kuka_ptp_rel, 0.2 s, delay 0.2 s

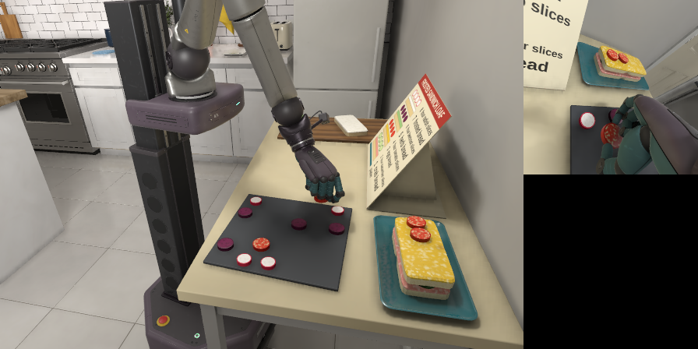R joints 33 51 27 123 40 -37 -38, 483 -85 53, 0 0 -100, 89 -45 0, 20, tips 17 22 106, 17 71 108, 6 43 72, -10 41 64, -21 39 58. Torso joints 768. Base. Camera 683 -800 522, -40 78 -47, 90 44 -4

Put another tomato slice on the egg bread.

PTP_REL {A1 -2.23, A2 0.48, A3 -4.85, A4 -9.08, A5 2.53, A6 11.38, A7 -8.13}
GRIP(18.9)
